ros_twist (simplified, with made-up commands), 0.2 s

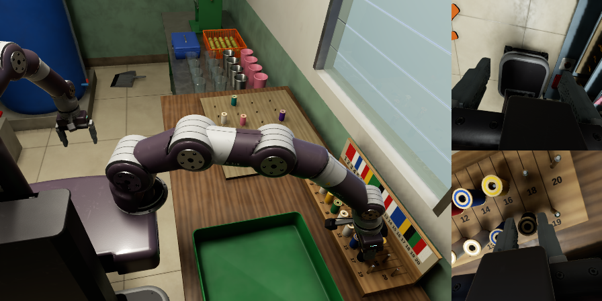R -113 -776 83, -6 -32 -94, -98 20 0, 29. L 514 51 55, 0 0 -100, 0 -100 0, 94. Base. Camera -461 -263 862, 71 -18 -68, -21 -98 5

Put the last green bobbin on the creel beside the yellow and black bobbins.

right_twist: {linear: {x: 0.025, y: 0.010, z: 0.104}, angular: {x: 0.00, y: 0.01, z: 0.04}}
right_gripper: {position: 0.029}
left_twist: {linear: {x: 0.000, y: 0.000, z: 0.000}, angular: {x: 0.00, y: 0.00, z: 0.00}}
left_gripper: {position: 0.094}
cmd_vel: {linear: {x: 0.000, y: 0.000}, angular: {z: 0.00}}
